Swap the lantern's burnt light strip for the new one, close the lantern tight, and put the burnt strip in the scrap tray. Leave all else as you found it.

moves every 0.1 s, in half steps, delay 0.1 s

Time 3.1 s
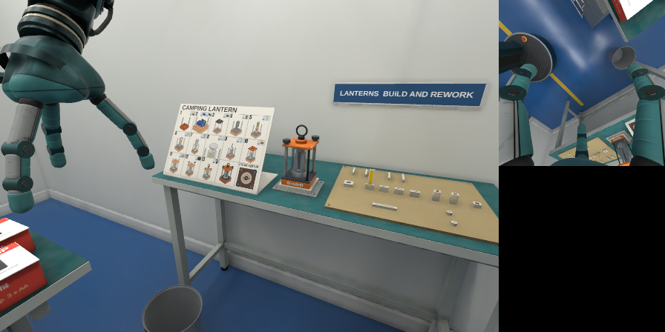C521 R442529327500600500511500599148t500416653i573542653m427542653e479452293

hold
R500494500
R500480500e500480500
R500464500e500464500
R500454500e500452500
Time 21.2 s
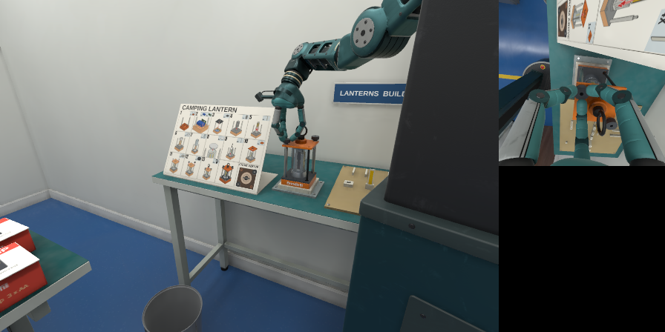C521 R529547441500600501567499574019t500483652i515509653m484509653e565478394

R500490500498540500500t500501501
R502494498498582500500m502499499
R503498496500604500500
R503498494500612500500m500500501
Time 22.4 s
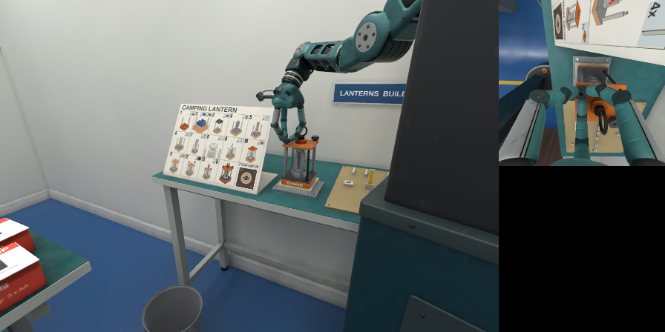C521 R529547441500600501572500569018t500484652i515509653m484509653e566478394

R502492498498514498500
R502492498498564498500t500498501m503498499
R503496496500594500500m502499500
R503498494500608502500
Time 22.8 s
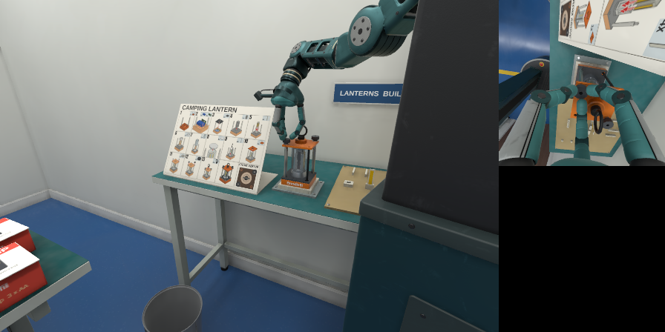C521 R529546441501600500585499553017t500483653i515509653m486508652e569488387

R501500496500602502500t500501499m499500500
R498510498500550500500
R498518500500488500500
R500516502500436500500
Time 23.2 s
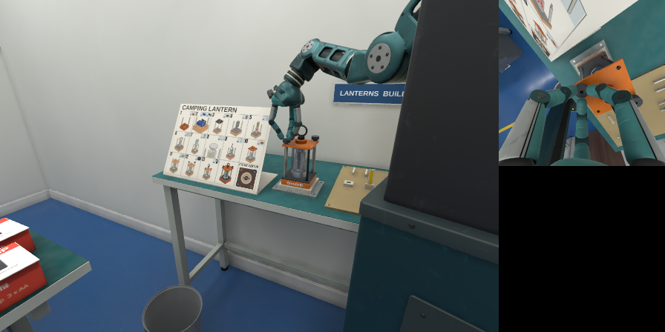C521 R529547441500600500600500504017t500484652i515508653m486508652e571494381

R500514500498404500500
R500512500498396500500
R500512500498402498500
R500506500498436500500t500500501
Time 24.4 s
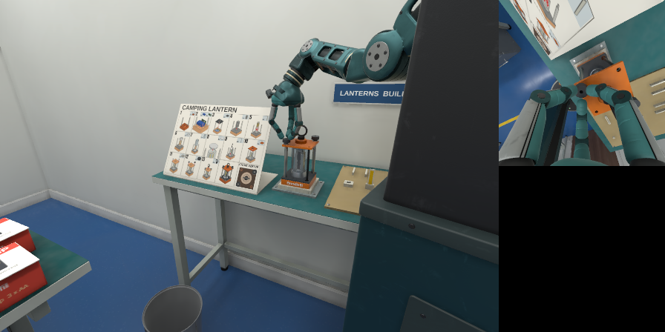C521 R529546441500600500600500502017t500483653i515508653m485509652e572494381

R500514500500418498500
R500514500498398498500
R500512500498398500500t500500499
R500510500498414500500t500501499
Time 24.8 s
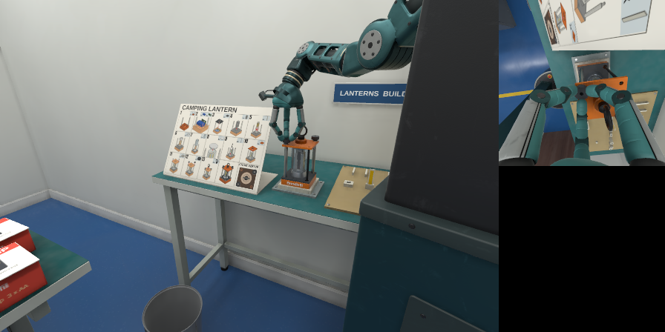C521 R529547441500600501583499557018t500483653i514508652m485509652e567482391

R500500498498460500500m501499500
R502492498498512500500t500501500
R502492498498562500500m502499500
R502494498498596500500
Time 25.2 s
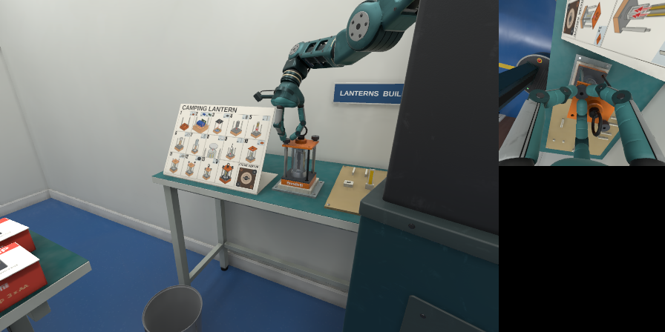C521 R529546441500600501574499568018t500483652i515509653m485509653e568484390

R501498496500610500500
R501500496500602500500
R499510496500550502500m499500500
R498518500500488502500
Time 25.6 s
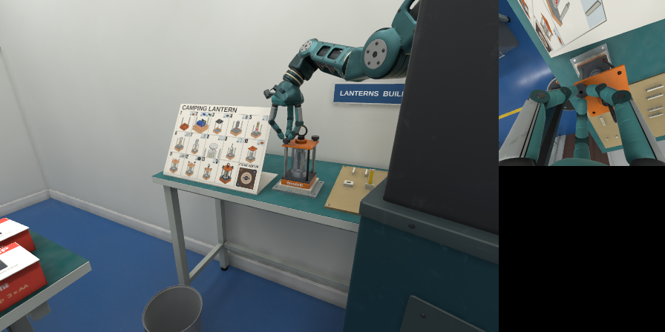C521 R529546441500600500600500502017t500483652i515509653m486508653e572495380

R500516502500436500500
R500514500500404498500
R500512500498396498500
R500512500498402500500t500500501
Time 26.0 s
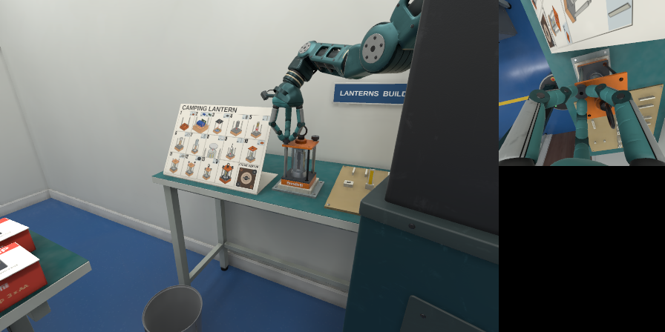C521 R529547441500600502587499549016t500483652i514508652m485508652e568485390

R500506498496436499500
R500496498496486499500t500500501i502501501
R500492498498538500500
R502494498500582500500
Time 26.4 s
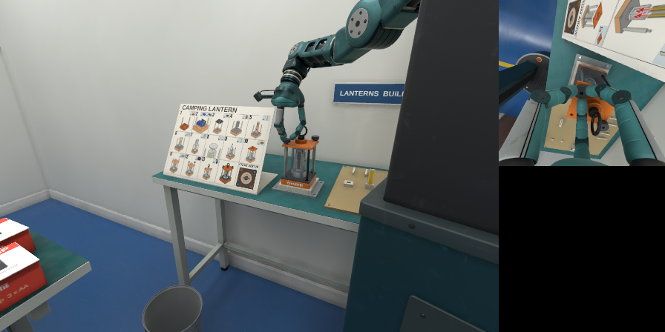C521 R529546441500600500569500572017t500483653i515508653m485509653e567482392

R503498496500604500500
R501498496500610500500i499500500
R499504496500578502500
R498516498500520502500
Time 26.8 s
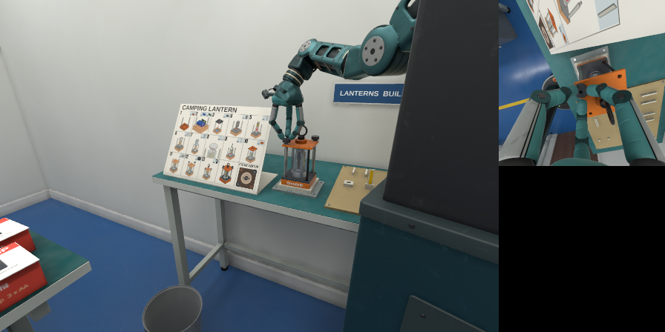C521 R529546441500600500600500507018t500483653i515509653m485509653e571494380

R500518502500460500500
R500516500500416498500t500500499
R500514500498398498500
R500512500496400499500i501501501
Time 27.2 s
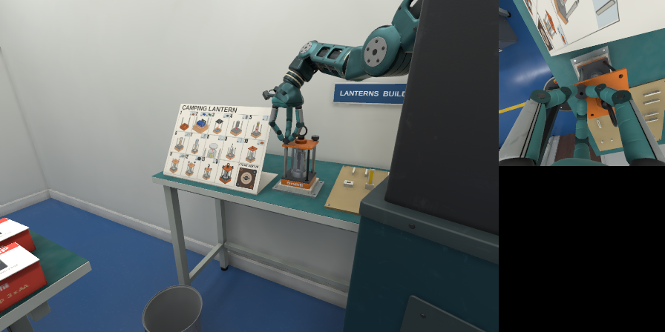C521 R529547441500600502592499540017t500483652i514508652m485509653e569487388

R500510498496412499500i502501501
R500500498498460500500m501499500
R501492496498506500500
R501492496498516500500i502501501
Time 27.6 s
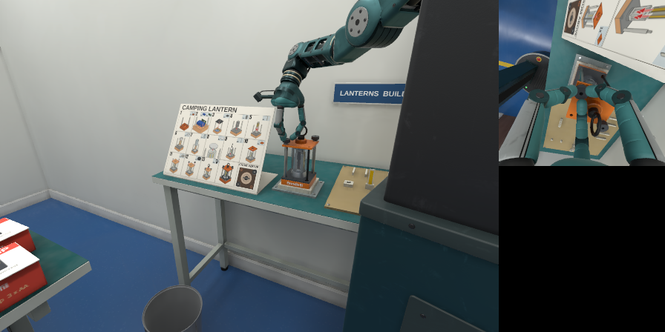C521 R529547441500600501566499575018t500483652i514508652m484509653e566480393

Ri501500501
hold
R500498500i499500500
hold
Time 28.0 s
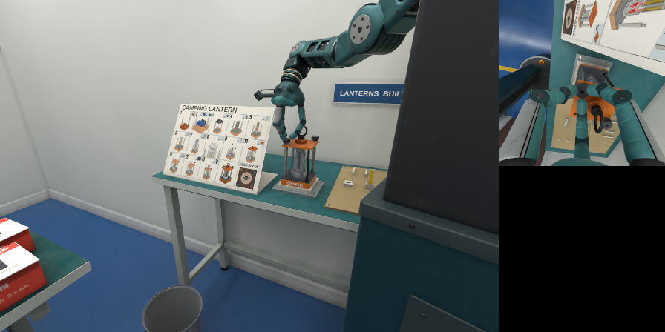C521 R529546440500600500570500571018t500483652i516509653m486508653e566480393

R500500502500508500500
R502500500500546500500
R502500500500588500500
R503500496500608500500
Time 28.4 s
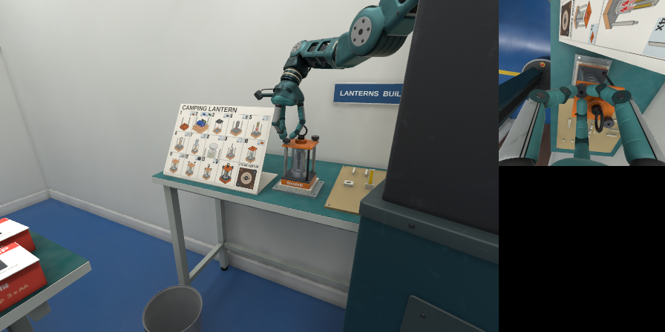C521 R529546441501600500585499553017t500483652i515509653m486508653e569487388

R501500496502602500500
R498510498502550502500
R498520500500488502500
R500516502500436500500
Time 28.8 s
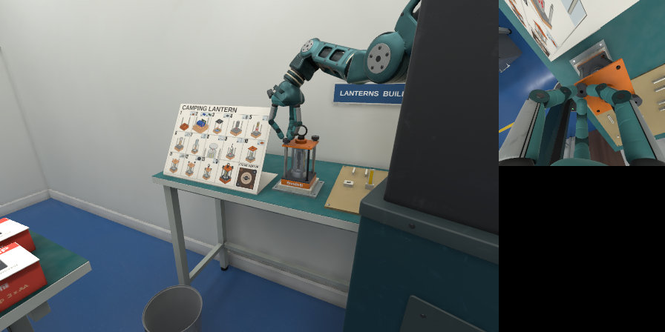C521 R529547441500600500600500504017t500483652i515509653m486508653e571494381

R500512500500404498500t500500501
R500512500498396498500
R500512500498402498500
R500506500498436500500
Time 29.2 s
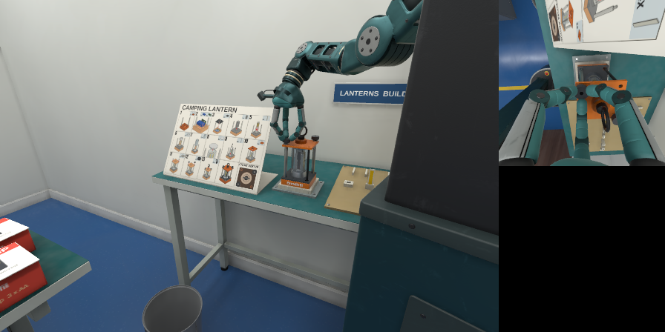C521 R529547441500600501577499564017t500483652i514508652m485509653e566481392

R500496498496488499500
R500492498498540500500
R502496500500580500500
R503498496500604500500
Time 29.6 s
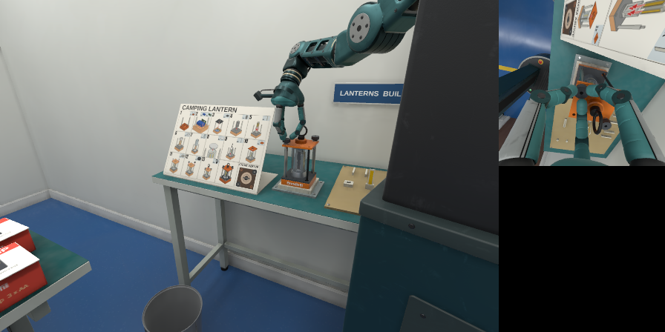C521 R529546441500600501579499561017t500483653i515509653m485508653e568486389

R501498494500612502500
R499504496500578502500
R498514500500518500500
R500518502500460500500
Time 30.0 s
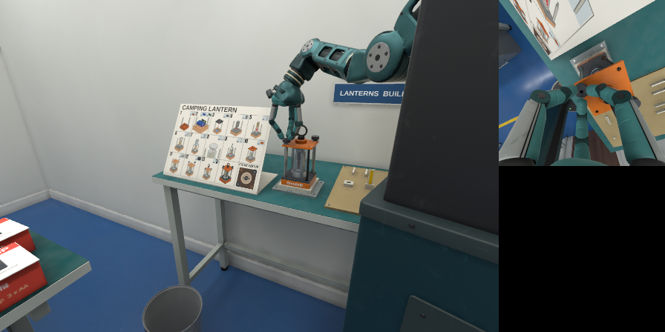C521 R529546440500600500600500502017t500483653i515509653m486508653e571494381

R500516502500416500500
R500514500498398498500
R500512500498400498500
R500510500498414500500
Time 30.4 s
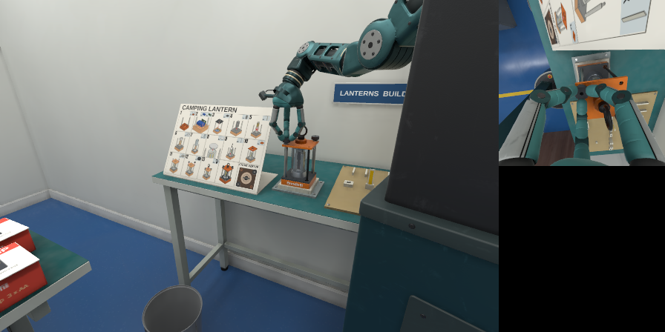C521 R529547441500600501583499556017t500483653i514508652m485509653e567483391

R500502498496460499500
R502492498498512500500
R502492500500562500500t500500499
R502496498500594500500t500500499
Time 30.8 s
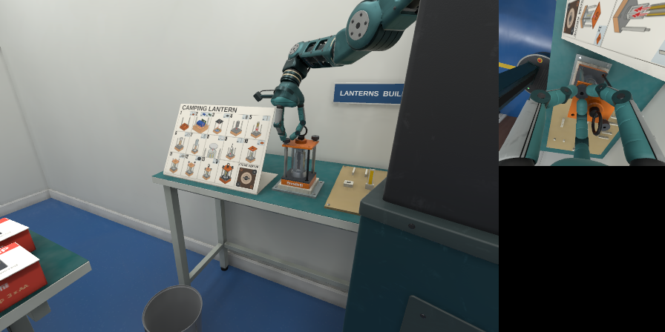C521 R529546441500600501574499568018t500483653i515509653m485509653e568484390

R501498496500610500500
R501500496500602502500
R499510496500548502500t500500501
R498518498500488500500
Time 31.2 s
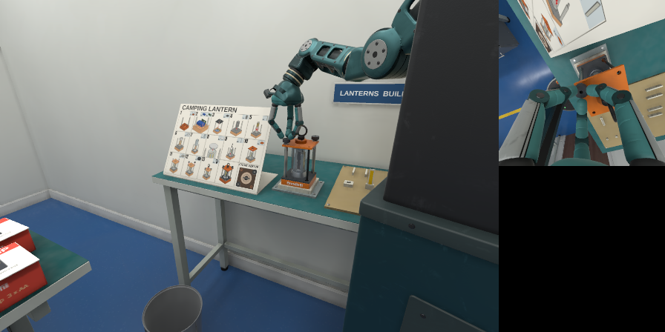C521 R529546441500600500600500502017t500483652i515509653m486508653e572495380

R500516502500436500500
R500514500498404500500
R500512500498398500500
R500514502498402498500
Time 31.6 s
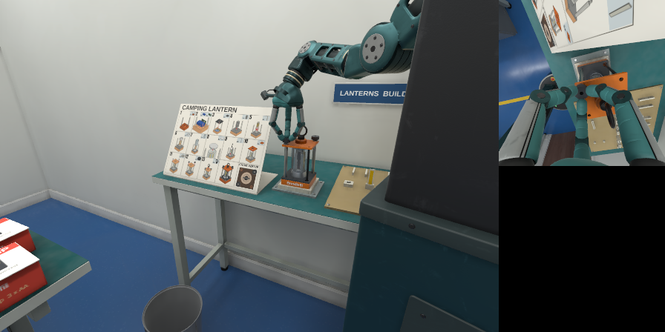C521 R529547441500600501587500549017t500483652i514508652m485509653e568485390

R500506500498434498500
R500496498496486499500
R500492498498540500500
R502494498500582500500
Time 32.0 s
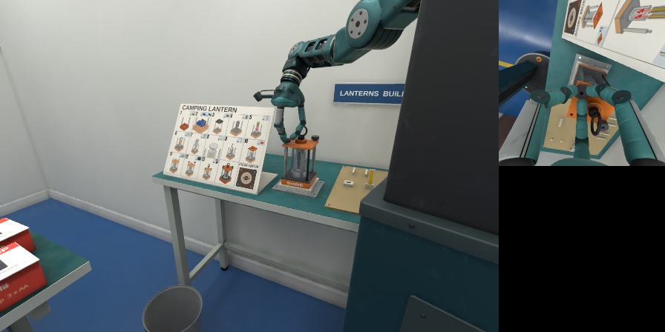C521 R529546441500600500569500572018t500483653i515509653m485509653e567482392

R503498496500604500500
R501498496500612502500
R499504496500578502500
R498516498500518500500
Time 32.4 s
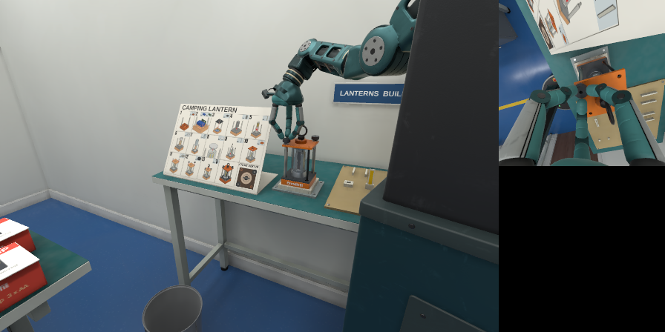C521 R529546441500600500600500507017t500483653i515509653m485508653e572495380

R500518502500460500500
R500514502498416500500
R500514500498398498500
R500514500498400500500
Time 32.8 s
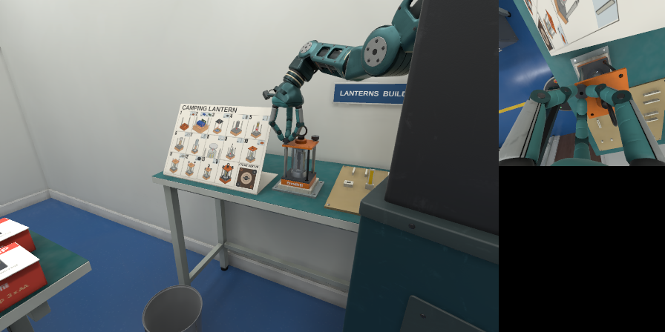C521 R529547441500600501591500541017t500483653i514508652m485508653e569486388

R500510500498414500500t500501499
R500502498498460500500
R500492498498512500500i502501501
R500492500498562500500
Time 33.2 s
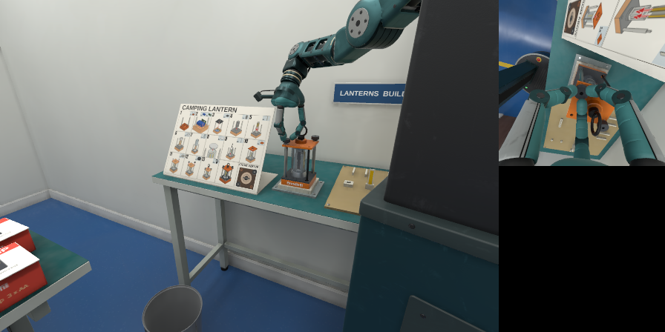C521 R529547441500600501567499575017t500483652i514508652m485509653e566480393

R502496498498596500500
R503498494500610500500i499500500
R501500494500602502500
R499510496500550502500
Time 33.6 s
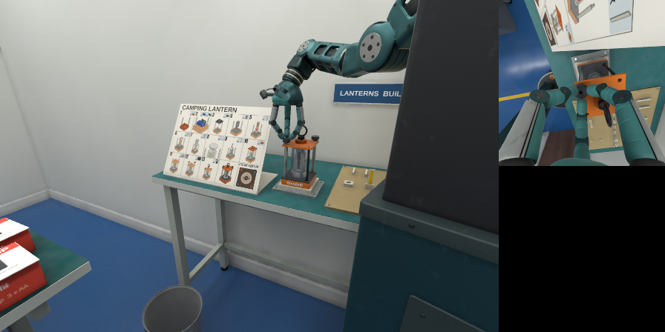C521 R529546441500600500599500515017t500483652i515509653m485508653e571494381

R498518500500488500500
R500516502500434498500
R500514500498402498500t500500501
R498514500498396500500i501501501
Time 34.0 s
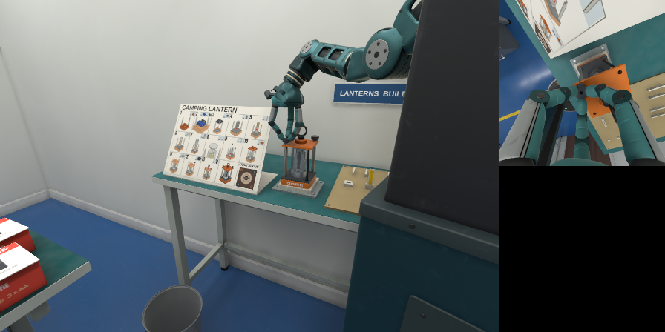C521 R529547441500600501595499531016t500483652i513508652m485508653e569488387

R498514500498402500500
R500508498496436499500i502501502
R501498496496488499500t500499501
R500494498498540500500i502501501
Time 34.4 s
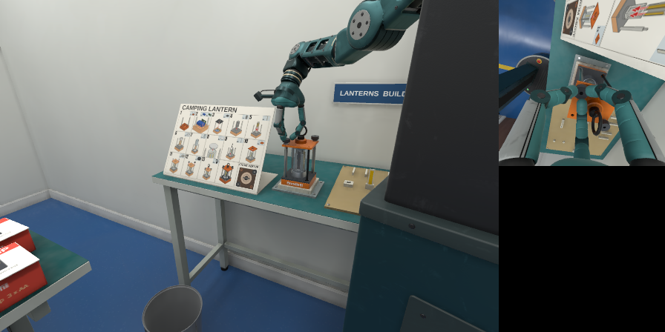C521 R529546441500600501565500576017t500484652i514508652m485509653e566479394

R500494498500580500500
R503496496500604500500i500500499
R501498494500612500500
R501504496500578502500
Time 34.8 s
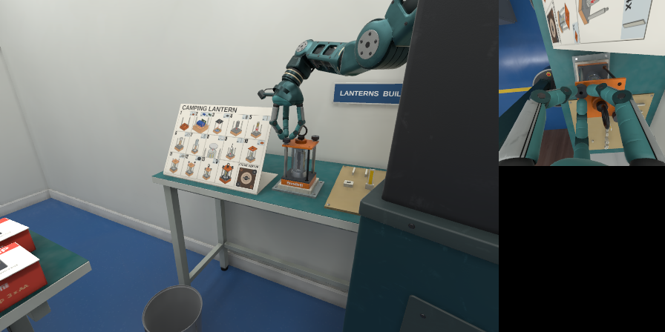C521 R529546441501600500597499525018t500483653i515509653m485508653e571493382

R498516500500518502500t500500499
R500518502500460500500
R500514502500416498500i500500501
R500512500498398498500
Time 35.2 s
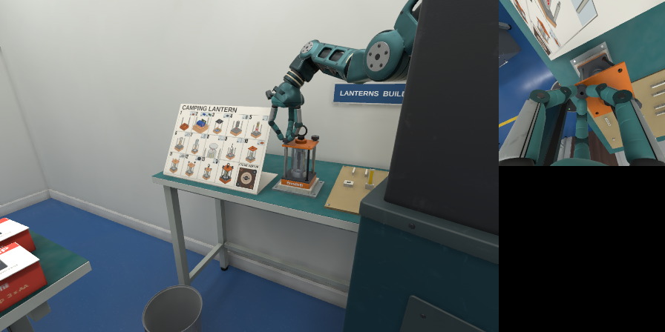C521 R529547441500600501598500522017t500483652i514508651m485508653e570490385

R500512500498400500500
R500510500498414500500
R500500498496460499500t500501501i501501502
R501492496496506499500
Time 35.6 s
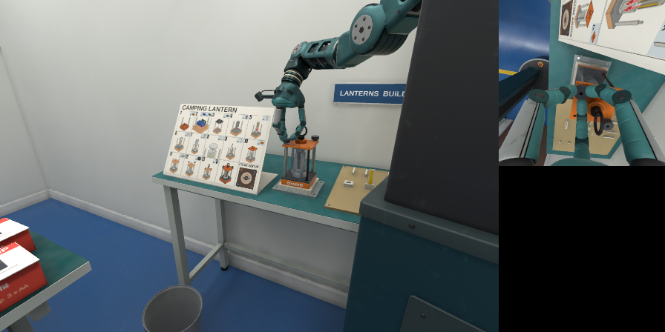C521 R529547441500600501565499576018t500482652i514508652m485509653e565478394

R500492498498516500500t500502500
hold
Rt500500499
Ri500500499
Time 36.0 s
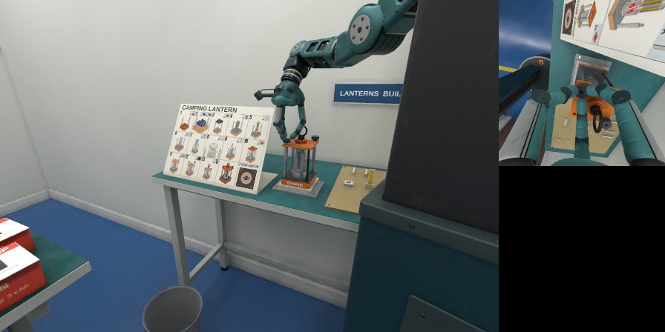C521 R529546441500600500570500571017t500484653i515509653m485508653e566480393

R498500500500508500500t500499500
R500500502500546500500
R502500500500588500500
R503500496500608500500
